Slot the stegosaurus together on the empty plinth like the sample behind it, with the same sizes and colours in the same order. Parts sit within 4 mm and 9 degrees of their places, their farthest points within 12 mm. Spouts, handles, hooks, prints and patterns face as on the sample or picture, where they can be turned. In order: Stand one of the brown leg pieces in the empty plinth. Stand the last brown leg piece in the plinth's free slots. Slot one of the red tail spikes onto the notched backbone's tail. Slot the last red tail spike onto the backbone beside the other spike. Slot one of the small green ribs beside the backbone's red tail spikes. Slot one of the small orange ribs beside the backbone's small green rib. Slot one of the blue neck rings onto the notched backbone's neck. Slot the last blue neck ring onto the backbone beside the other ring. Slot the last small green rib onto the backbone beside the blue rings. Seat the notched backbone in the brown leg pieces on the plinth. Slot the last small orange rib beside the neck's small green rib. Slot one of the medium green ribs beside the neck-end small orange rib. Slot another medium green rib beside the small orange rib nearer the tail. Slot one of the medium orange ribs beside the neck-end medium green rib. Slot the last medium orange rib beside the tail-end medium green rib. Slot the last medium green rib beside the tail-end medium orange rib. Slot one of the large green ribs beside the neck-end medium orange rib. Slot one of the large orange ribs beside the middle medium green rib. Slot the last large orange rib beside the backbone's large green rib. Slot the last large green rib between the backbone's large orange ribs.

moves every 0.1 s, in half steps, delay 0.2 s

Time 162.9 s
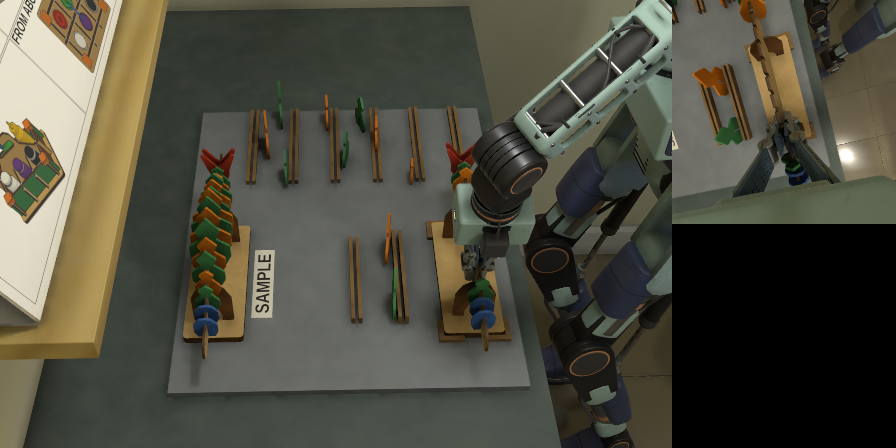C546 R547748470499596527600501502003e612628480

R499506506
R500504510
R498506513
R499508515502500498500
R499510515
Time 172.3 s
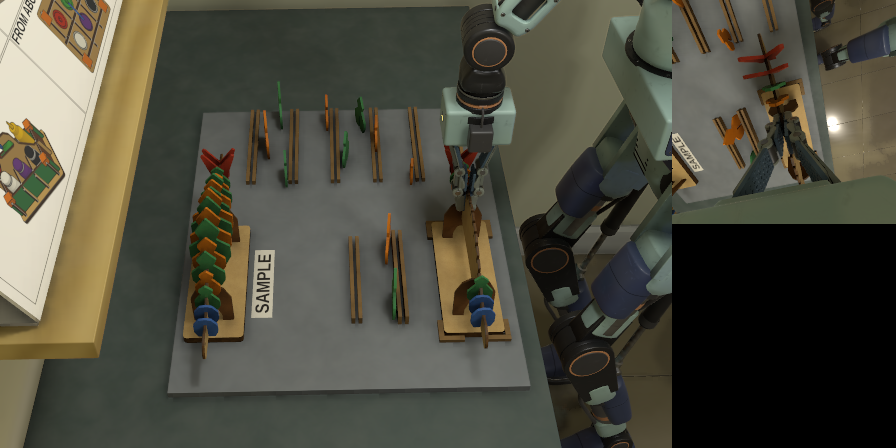C546 R547744501500600498600500502003e601606508

R500496498
hold
hold
hold
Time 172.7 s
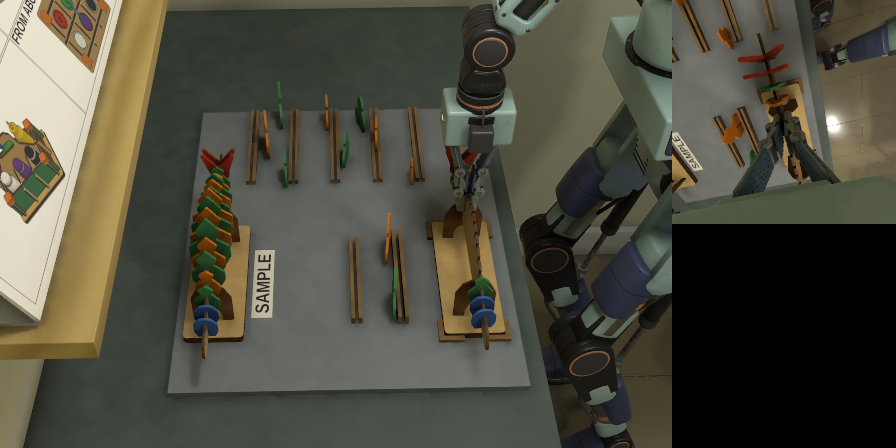C546 R547744501500600498600500503003e602605508

R500500500498500500514
hold
hold
hold
R500492500
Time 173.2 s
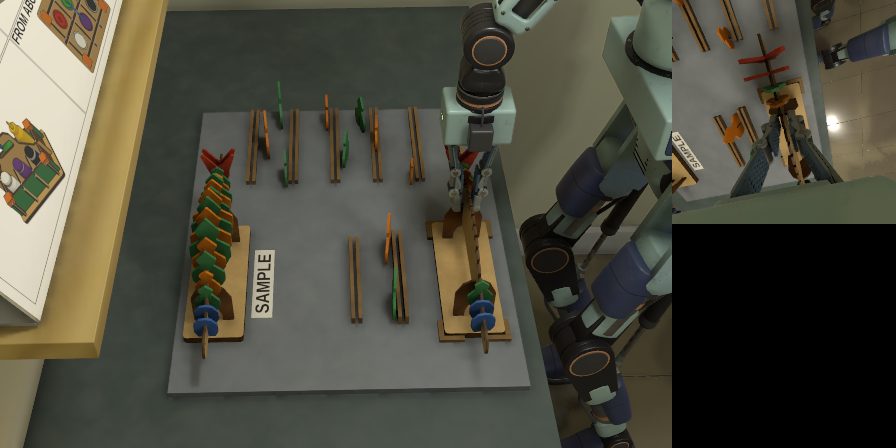C546 R547744501500600497600500503020e601605509

R500478500
R502456500
R500434500e539476523
R501428485
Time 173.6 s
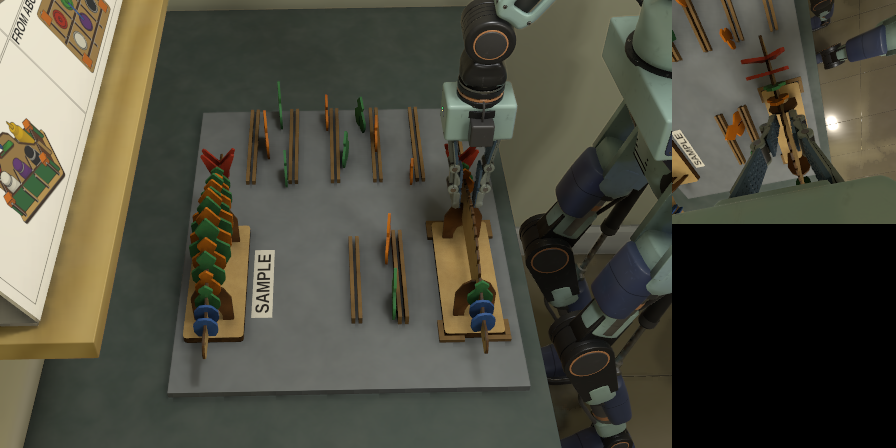C546 R547739501500600497600500503020e605603511

R501436463
R501452436502500498500
R503466412
R502478400
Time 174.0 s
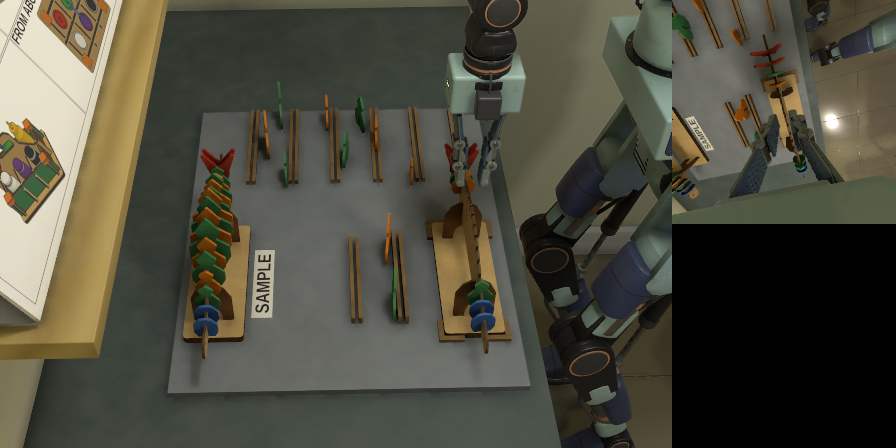C546 R547725493500600497600500503020e612599514

R503492402
R503506422
R501518455
R500518480
